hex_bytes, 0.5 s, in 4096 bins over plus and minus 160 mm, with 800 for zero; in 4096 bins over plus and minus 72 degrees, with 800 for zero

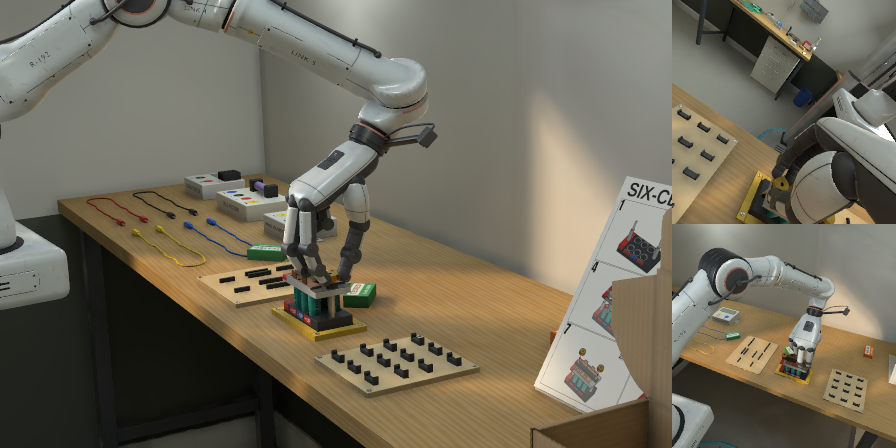R -23 470 1621, 1 100 0, -91 1 -42, 14, tips 25 49 176, 34 84 177, 8 86 177, -14 61 79, -31 60 72. Camera 567, -1 24 97, 100 3 0

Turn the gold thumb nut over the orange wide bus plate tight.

7FF800800800800800D6C7D47348288128788187FF881822800800800800800800
